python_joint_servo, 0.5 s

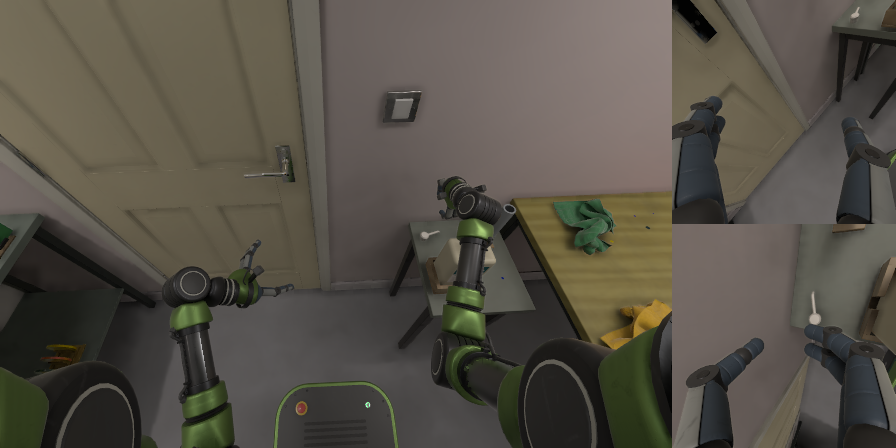R joints 18 11 100 26 -50 142, 665 -371 232, 45 -11 -89, -89 -20 -42, 44, tips 0 -31 145, 12 30 146, -12 30 146. L joints 16 -16 126 49 -107 13, 457 158 233, 73 -41 -54, -66 -62 -43, 126, tips 0 75 145, 12 -74 147, -12 -74 147. Torso joints 614. Base. Camera 105 -3 929, 57 -2 -82, -4 -100 0
right.servo_j([0.320, 0.197, 1.738, 0.446, -0.864, 2.476])
right.gripper.move(0.044)
right.move_thumb(0.000, -0.031, 0.145)
right.move_index(0.012, 0.030, 0.146)
right.move_middle(-0.012, 0.030, 0.146)
left.servo_j([0.274, -0.277, 2.193, 0.855, -1.867, 0.230])
left.gripper.move(0.126)
left.move_thumb(0.000, 0.075, 0.145)
left.move_index(0.012, -0.074, 0.147)
left.move_middle(-0.012, -0.074, 0.147)
torso.move(0.614)
base.move(0.000, 0.000, 0.000)

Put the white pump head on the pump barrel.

right.servo_j([0.298, 0.405, 1.170, 0.408, -0.864, 2.501])
